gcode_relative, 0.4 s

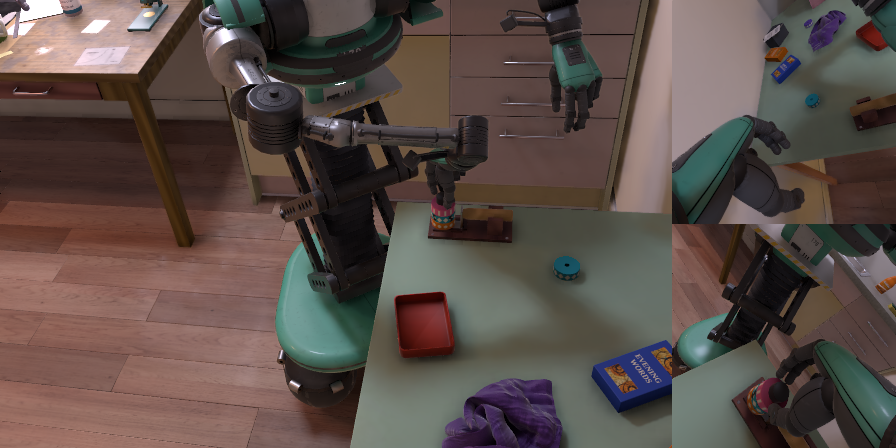R 413 40 86, 1 0 -100, -99 17 -1, 33, tips 15 23 124, 23 71 125, 6 71 125, -10 41 64, -22 40 57. L 426 300 180, 1 1 -100, -97 23 0, 54, tips 15 -12 124, 24 -81 126, 6 -81 125, -10 -41 66, -21 -39 60. Base. Camera 1336 -498 993, -70 24 -67, 41 91 -10

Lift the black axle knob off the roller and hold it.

T1 G91 G1 X-1.2 Y0.1 Z-0.2 A0.3 B0.2 C-45.7 S32.8
T1 M100 (ring) 0.0 0.3 1.0
T1 M100 (little) 0.9 -0.6 1.5
T2 G91 G1 X0.0 Y0.0 Z0.0 A0.0 B0.0 C0.0 S53.5
